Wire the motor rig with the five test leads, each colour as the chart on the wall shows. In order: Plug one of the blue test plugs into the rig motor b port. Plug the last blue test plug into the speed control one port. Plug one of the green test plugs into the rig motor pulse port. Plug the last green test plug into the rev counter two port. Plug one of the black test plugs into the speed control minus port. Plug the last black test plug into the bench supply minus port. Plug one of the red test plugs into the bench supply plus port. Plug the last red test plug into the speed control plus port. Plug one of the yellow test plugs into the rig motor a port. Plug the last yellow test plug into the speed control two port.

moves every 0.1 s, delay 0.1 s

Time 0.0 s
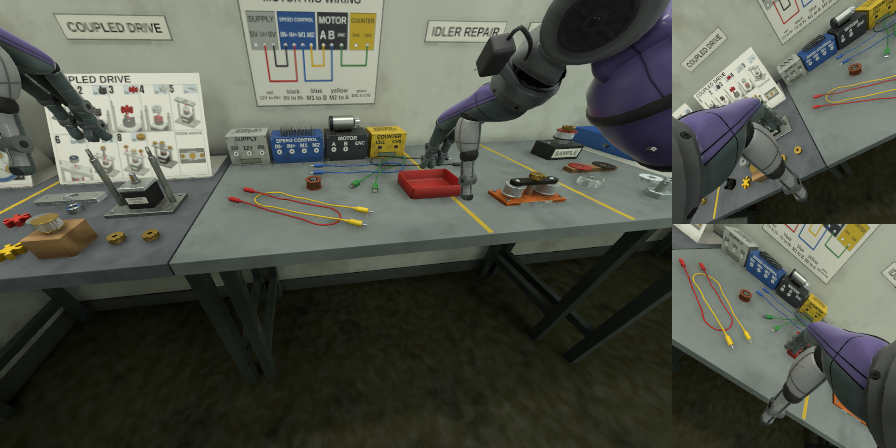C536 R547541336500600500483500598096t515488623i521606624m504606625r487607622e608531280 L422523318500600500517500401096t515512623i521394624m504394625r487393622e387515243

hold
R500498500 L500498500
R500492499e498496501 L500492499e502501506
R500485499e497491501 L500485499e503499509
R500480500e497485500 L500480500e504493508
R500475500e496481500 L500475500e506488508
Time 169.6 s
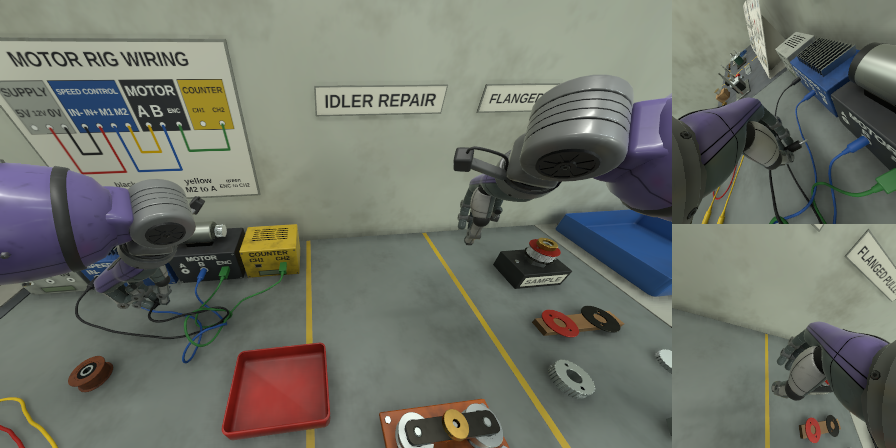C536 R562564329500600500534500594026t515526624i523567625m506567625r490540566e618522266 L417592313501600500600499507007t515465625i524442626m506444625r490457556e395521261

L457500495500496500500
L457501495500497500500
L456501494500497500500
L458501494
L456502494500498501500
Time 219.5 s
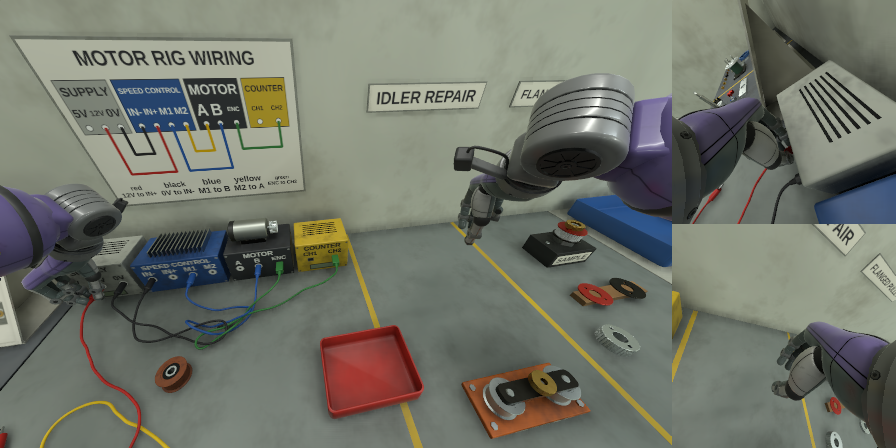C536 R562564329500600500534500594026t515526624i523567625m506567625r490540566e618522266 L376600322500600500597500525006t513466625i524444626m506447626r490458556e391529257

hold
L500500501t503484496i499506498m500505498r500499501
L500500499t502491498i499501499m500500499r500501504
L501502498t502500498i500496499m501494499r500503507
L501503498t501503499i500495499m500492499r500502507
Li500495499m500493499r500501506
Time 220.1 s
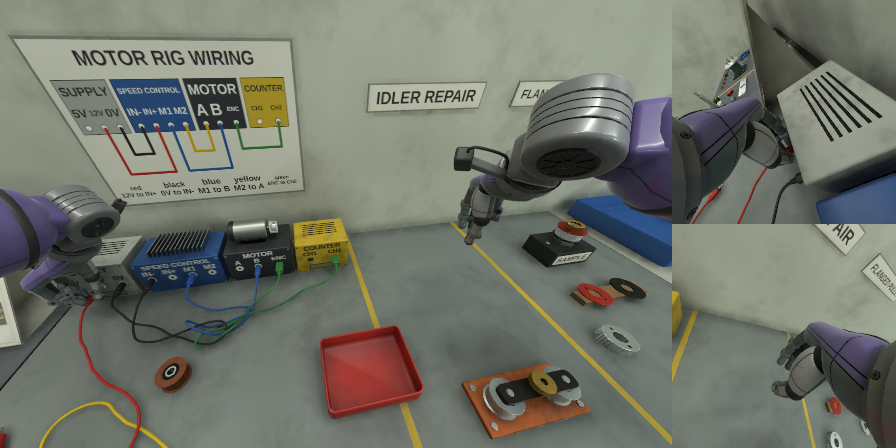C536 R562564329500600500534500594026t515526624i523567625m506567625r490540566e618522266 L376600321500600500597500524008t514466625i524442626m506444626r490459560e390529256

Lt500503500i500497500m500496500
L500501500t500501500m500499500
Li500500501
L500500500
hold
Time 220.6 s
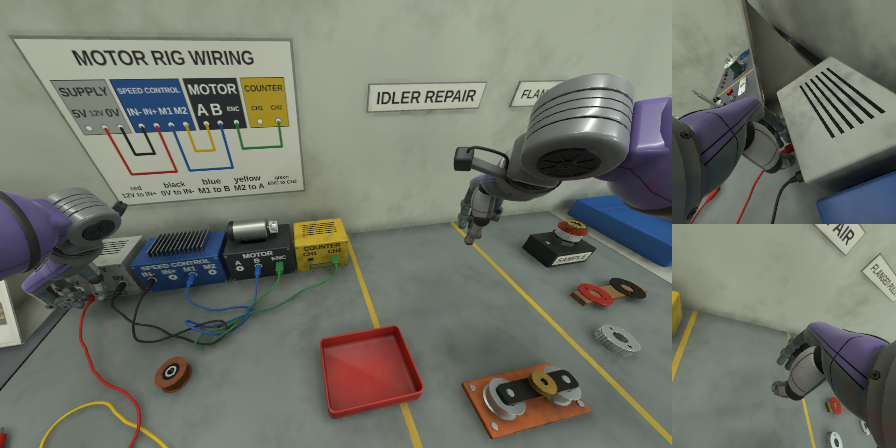C536 R562564329500600500534500594026t515526624i523567625m506567625r490540566e618522266 L377601321500600500597500524016t515469624i524437626m506437625r490460566e390530255

Lt500495500i500505499m500504500
Li500506499
Lt500495500i500506500m500504500
Lt500501500i499500500m500504500
Li499499500m500504501
Lm500504500
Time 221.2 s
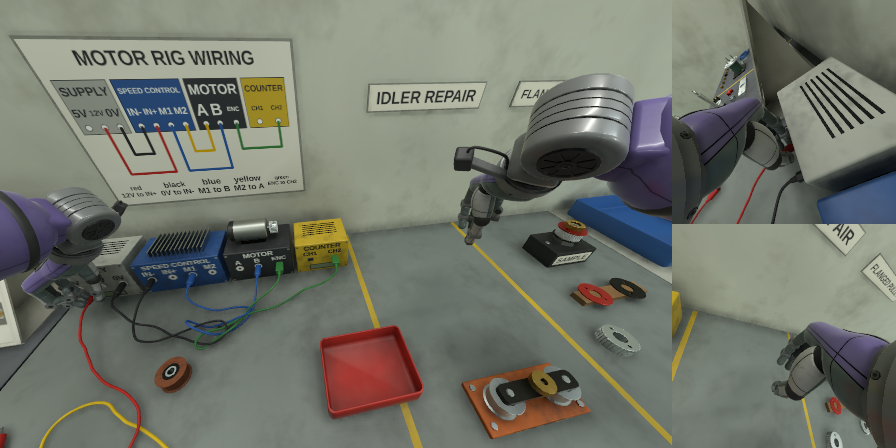C536 R562564329500600500534500594026t515526624i523567625m506567625r490540566e618522266 L377600321500600500597500524009t515466625i524442626m506442625r490460566e390530255

hold
Lt501485496i499507498m500505497r500500499
Lt503471489i498513495m499510494r500500497
Lt505463482i497517492m499516490
L500500503i497517493r500500497
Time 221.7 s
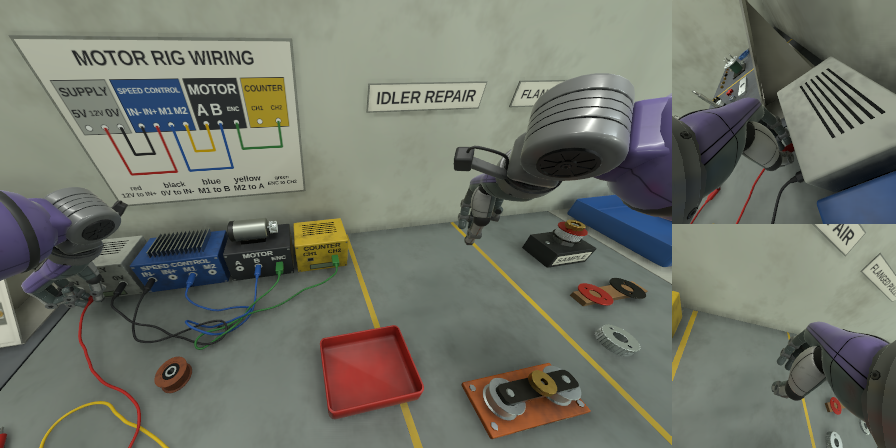C536 R562564329500600500534500594026t515526624i523567625m506567625r490540566e618522266 L377600321500600500597500524006t515465624i523443625m506445625r490460564e390530255

L500500507r500500497
L500500510m502516491
L501500512r500499497
L502500513
L502500514t508465482i498518492m500518490r500499497
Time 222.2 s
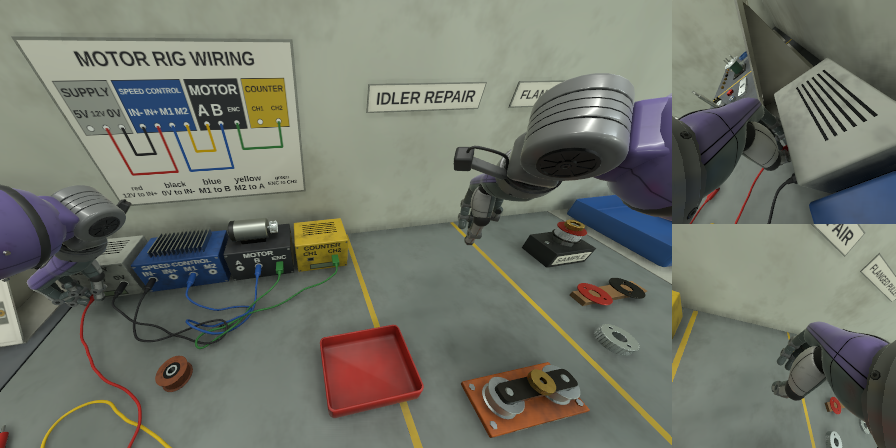C536 R562564329500600500534500594026t515526624i523567625m506567625r490540566e618522266 L376601323500600499597500525004t511463624i523443625m504444625r490460560e391530258

L502500513
L502500510
L501500511r500499499
hold
hold
L501500506t507472488i494514495m498516493r500499499
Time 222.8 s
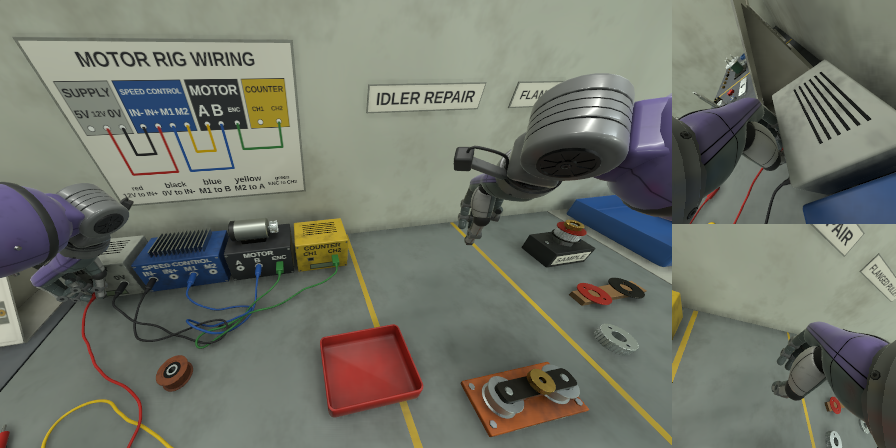C536 R562564329500600500534500594026t515526624i523567625m506567625r490540566e618522267 L376601324500600498597500526004t511463623i527444625m508444625r490458557e392531260

L501500500t506477492i495511496m498513495
L500500499t505481494i495510497m497511496
L500500498t503483495i497509497m496510496
Lt503485495m498509496
Lt503486496i498508497
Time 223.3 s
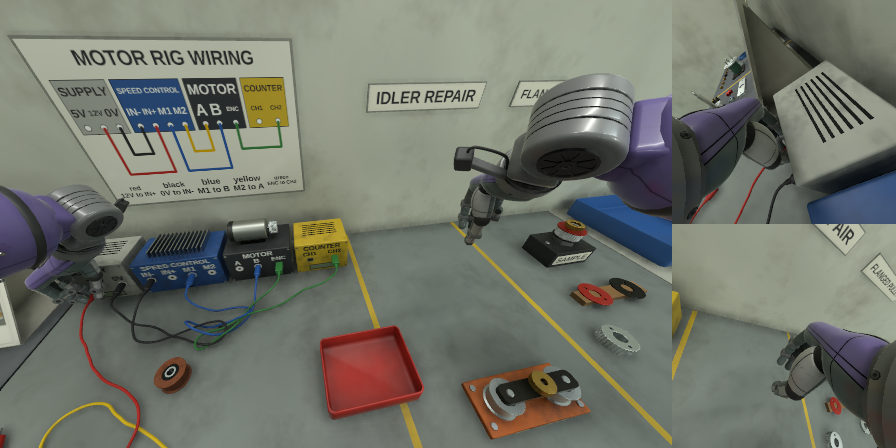C536 R562564329500600500534500594026t515526624i523567625m506567625r490540566e618522266 L376600322500600500597500525005t513464625i524442626m507444626r490457556e391530256

L500501498t503487496m499508496
Lt503488497i498507498m499507497
hold
Lt502493498i499503499m500503498r500501502
Lt501501499i500496499m500495499r500501505
Lt501507499i500492499m500490499r500502509
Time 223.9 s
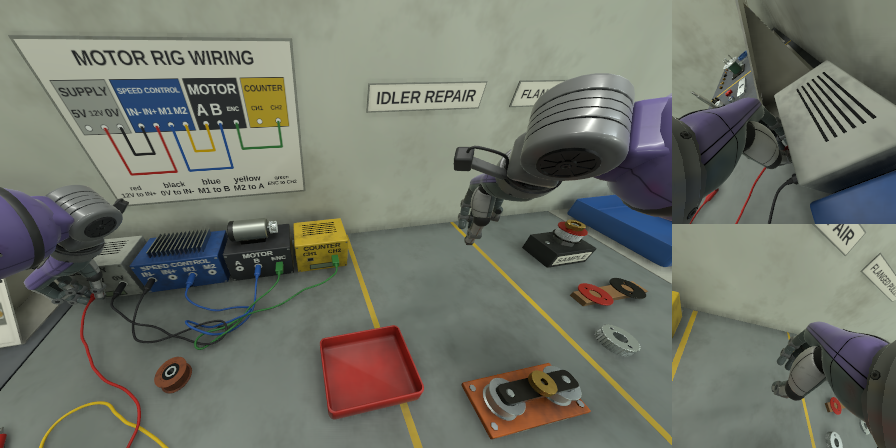C536 R562564329500600500534500594026t515526624i523567625m506567625r490540566e618522266 L376600322500600501597500524007t514466625i524442626m507444626r490458557e390530256

Lt500507499i500492499m500489499r500502508
Lt500507500i500494500m500493500r500501505
Lt500503500
hold
L500498500
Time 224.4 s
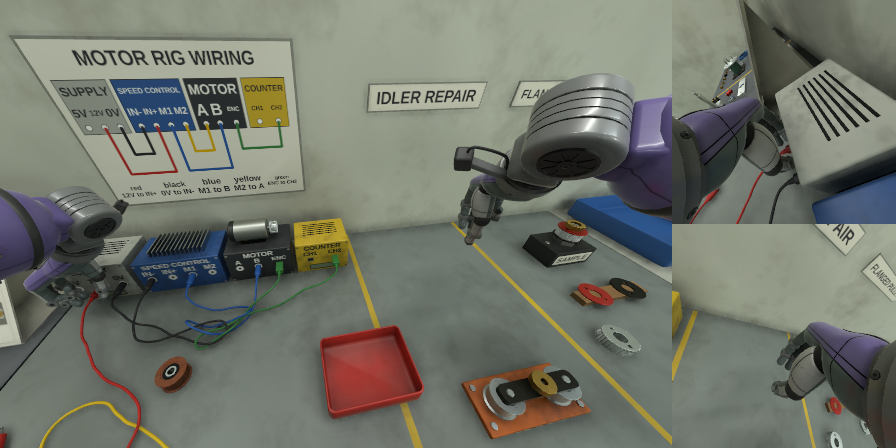C536 R562564329500600500534500594026t515526624i523567625m506567625r490540566e618522266 L376600322500600500597500524025t515473624i524433625m507433625r490460566e390530256

L500487499500499500500e500491499
L499475497500497500500
L497472491500492500500
L494477485499488500500
L492486482500485500500
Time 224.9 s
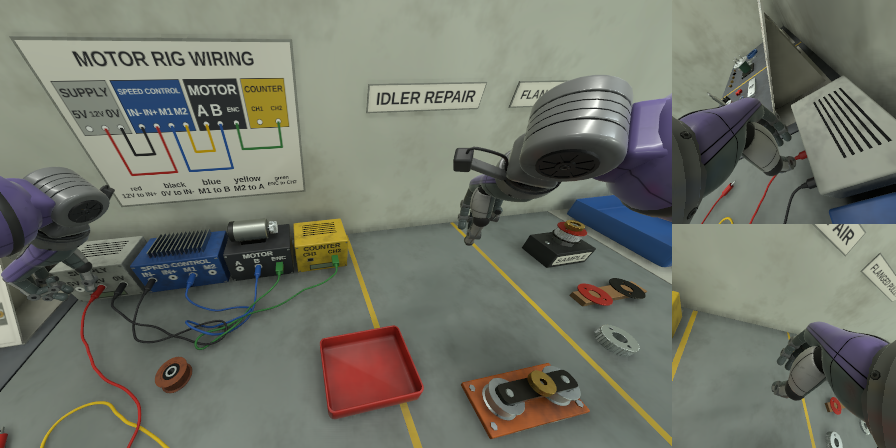C536 R562564329500600500534500594026t515526624i523567625m506567625r490540566e618522266 L375591319500600500595500532025t515473624i524433625m506433625r490460566e390527255

L493497483500485500500
L496502490499491500500
L499501497
L500500500500500500500
L500500500
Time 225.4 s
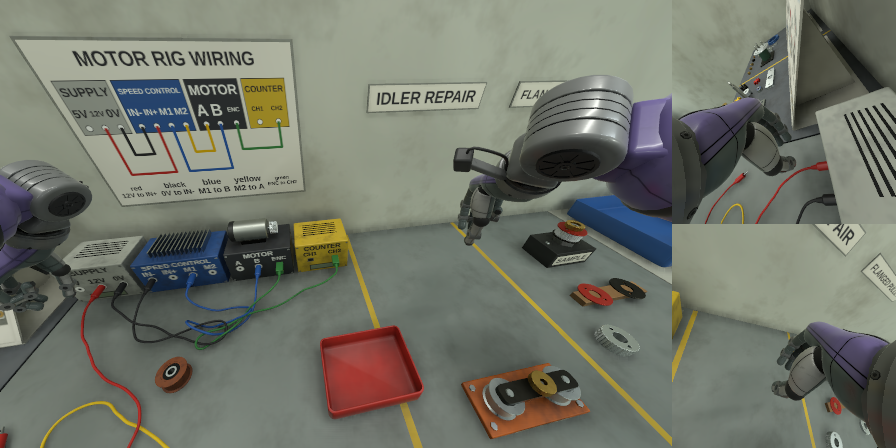C536 R562564329500600500534500594026t515526624i523567625m506567625r490540566e618522266 L373589313500600500588500547025t515473624i524433625m506433625r490460566e388526252

hold
B500496503
B499490507
B498484512
B497479516
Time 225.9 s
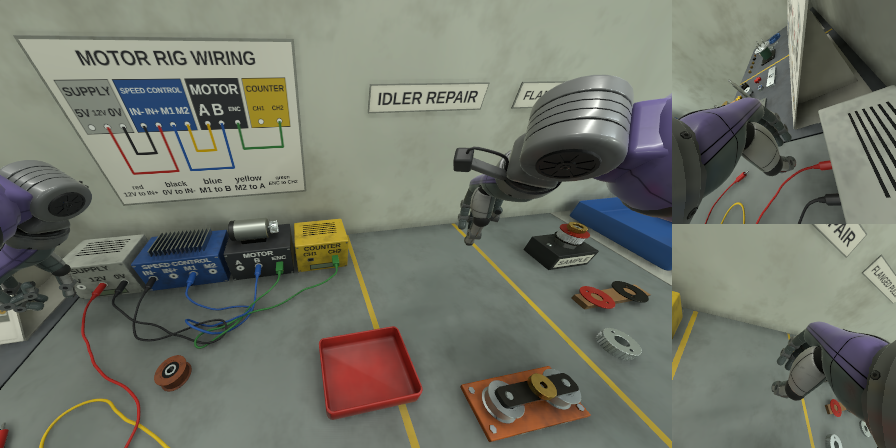C536 R562564329501600500534500594026t515526624i523567625m506567625r490540566e618522265 L373589314500600500588500547025t515473624i524433625m506433625r490460566e388526253

B496473519
B496470522
B496466525
B496465526
B496466525
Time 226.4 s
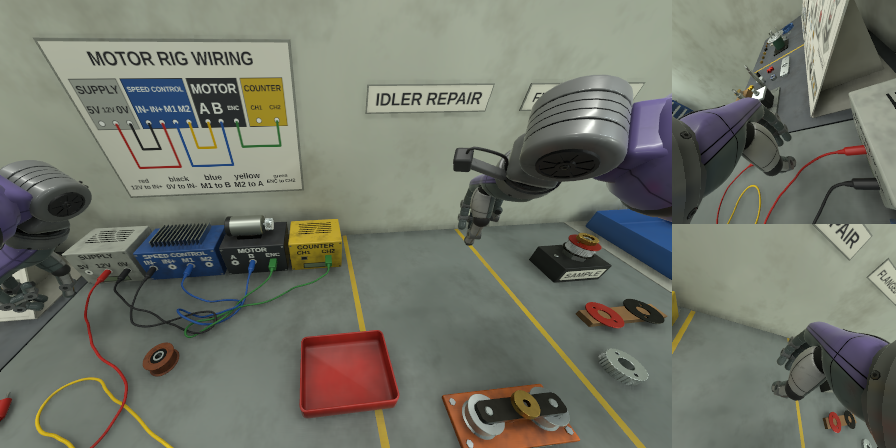C536 R562564329500600500534500594026t515526624i523567625m506567625r490540566e617522265 L373589313500600500588500547025t515473624i524433625m506433625r490460566e387526253

B496467525
B496470522
B497473520
B498478516
B498484512
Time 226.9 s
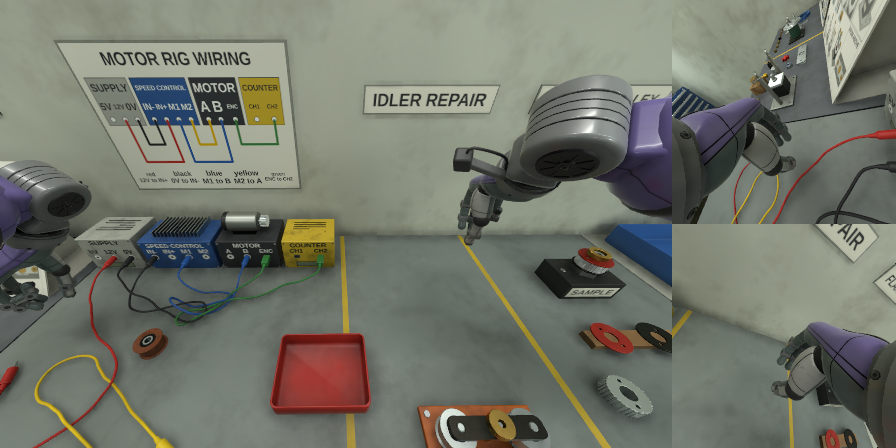C536 R562564329500600500534500594026t515526624i523567625m506567625r490540566e617522265 L373589314500600500588500547025t515473624i524433625m506433625r490460566e387526253

B499492507
hold
hold
hold
hold
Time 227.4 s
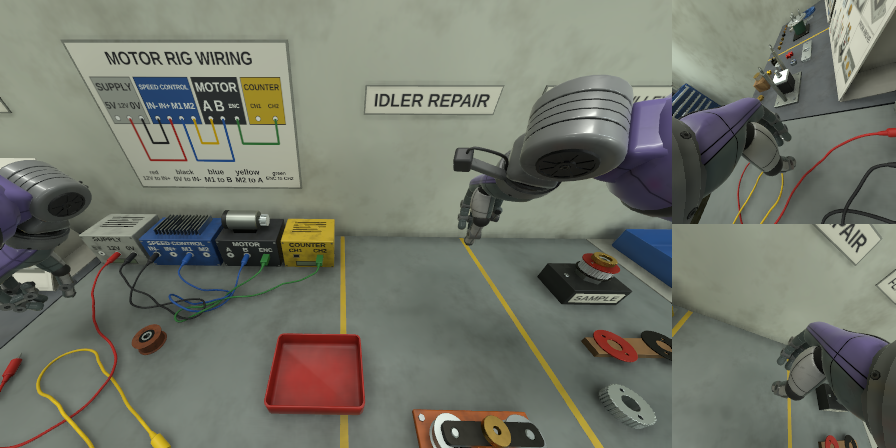C536 R562564329500600500534500594026t515526624i523567625m506567625r490540566e618522266 L373589313500600500588500547025t515473624i524433625m506433625r490460566e389526252

hold
hold
hold
L495498488
L489496475500501500500
L484495465500502500500
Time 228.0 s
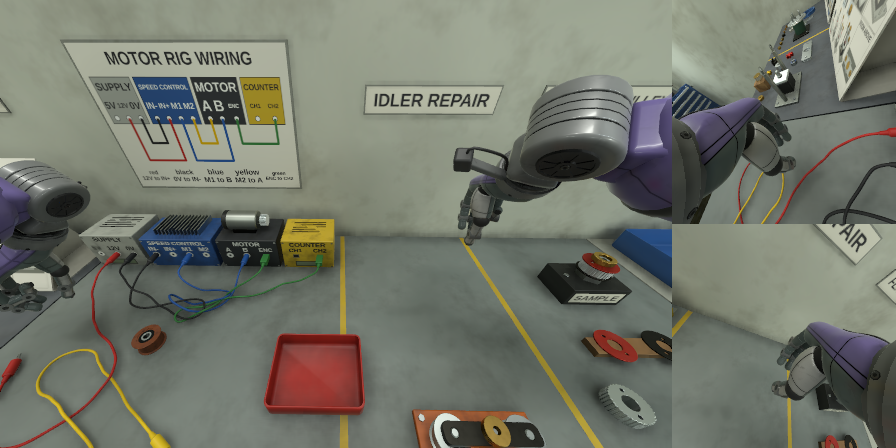C536 R562564329500600500534500594026t515526624i523567625m506567625r490540566e618522266 L372589312500600500588500547025t515473624i524433625m506433625r490460566e387526250

L483496461500502500500
L483500462500502500500
L486503469
L491507478
L494510487499501500500
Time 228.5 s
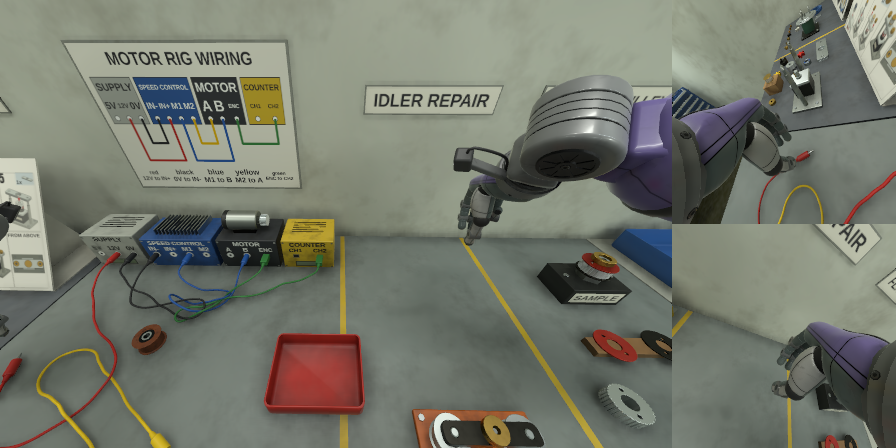C536 R562564329500600500534500594026t515526624i523567625m506567625r490540566e618522266 L364588293500600501590500544025t515473624i524433625m506433625r490460566e379529230

L497508494
L499504498500500500500
L500501499
L500501499
hold
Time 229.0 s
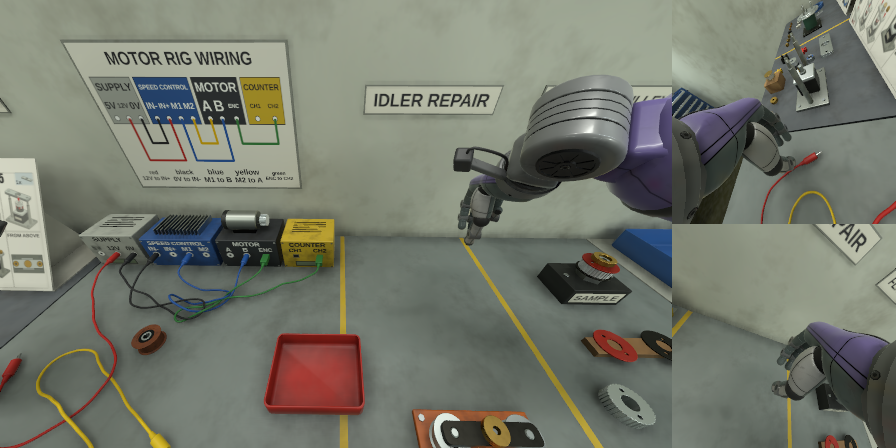C536 R562564329500600500534500594026t515526624i523567625m506567625r490540566e618522266 L362591289500600500590500543025t515473624i524433625m506433625r490460566e378530226

hold
hold
L499512501
L499525501500499500500e501503508
L499532501e501503508
L500532502500499500500
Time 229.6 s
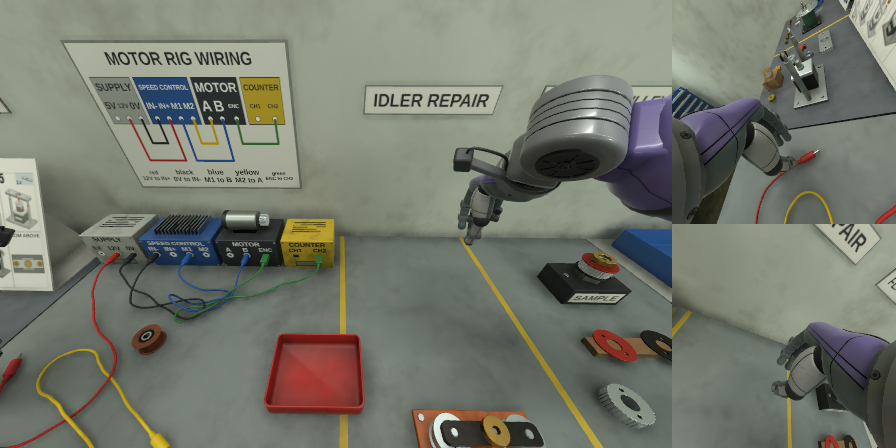C536 R562564329500600500534500594026t515526624i523567625m506567625r490540566e618522266 L362597289500600500590500544025t515473624i524433625m506433625r490460566e378531227

L500525500
L500518500
L500511500
L500505500
L500502500
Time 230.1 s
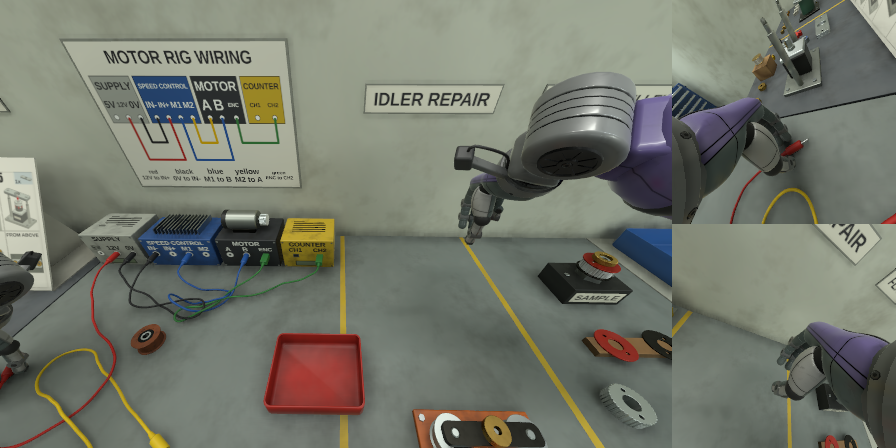C536 R562564329500600500534500594026t515526624i523567625m506567625r490540566e618522266 L362608289500600500589500545025t515473624i524433625m506433625r490460566e379533231

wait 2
Lt500495500i500504500m500505500
hold
Li500505500m500505500
Lt501495500i500505500m500505500
Lt501495500i500505500m500505500
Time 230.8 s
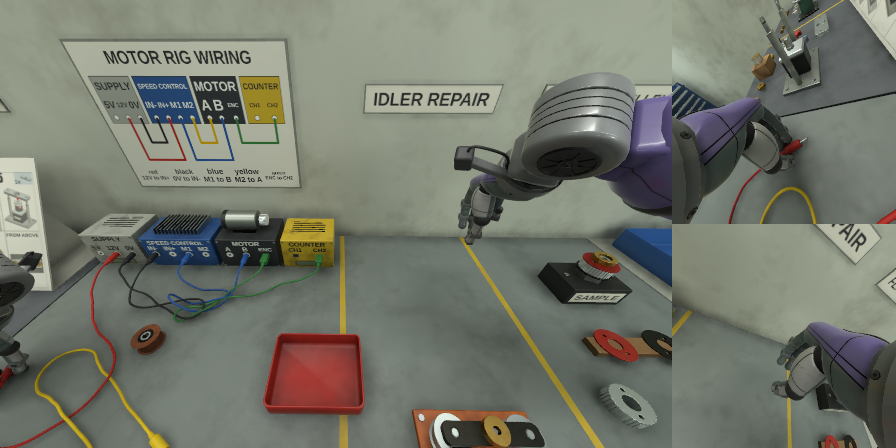C536 R562564329500600500534500594026t515526624i523567625m506567625r490540566e618522266 L362608290500600500589500545018t514471624i524437625m506438625r490460566e379533231

Lt501495500i500505500m500505500
Lt500494500i500505500m500505500
Lt500493500i500505500m500505500
Lt500498499i500501500m500505500
Lt501493498i499502499m500501499
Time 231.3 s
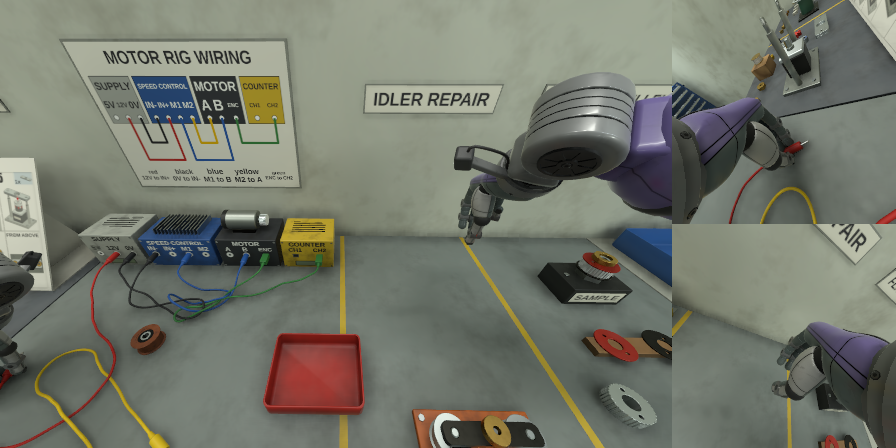C536 R562564329500600500534500594026t515526624i523567625m506567625r490540566e618522266 L362608290500600500589500545008t515468626i524444626m507445626r490460566e379533231

Lt501489496i499504498m499503498r500500498
Lt502484495i499506498m499504497r500500497
hold
Lt501486496r500500497
L499501499r500500497
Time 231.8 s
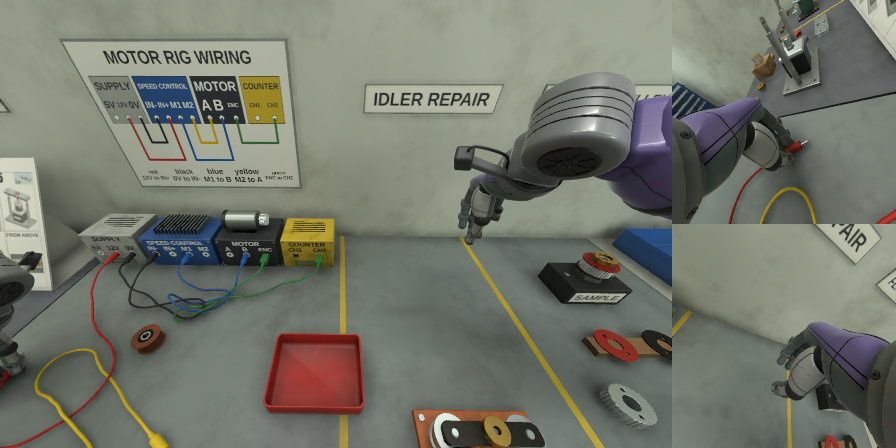C536 R562564329500600500534500594026t515526624i523567625m506567625r490540566e618522266 L362608290500600500589500545006t515466625i524444626m506446625r490460563e379533231

L500498499
L501492500i498506498m500505498r500499497
L502482502
L507472506500503500500
L516466512500507500500r500499498
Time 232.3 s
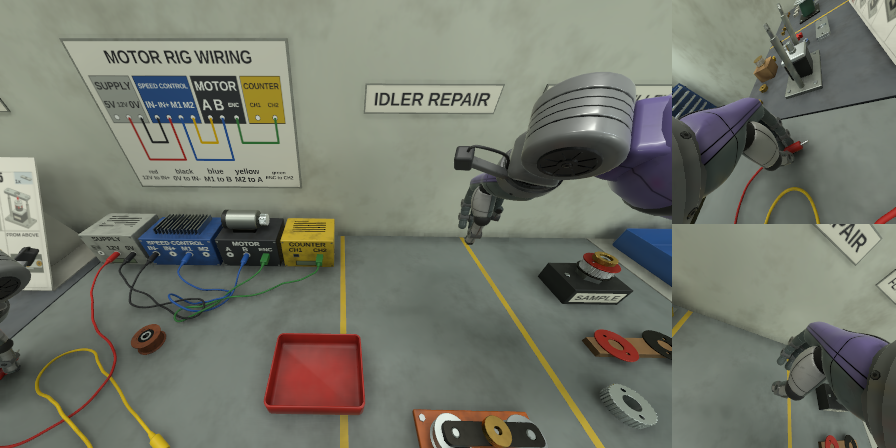C536 R562564329500600500534500594026t515526624i523567625m506567625r490540566e618522266 L362604290500600500589500545006t514465624i524443626m506445626r490459559e379532230

L524465519500510500500e502487508
L531470525500512500500e506486517
L536478530500514500500r500499499e508486523
L539487531500514500500
L540492533500514500500
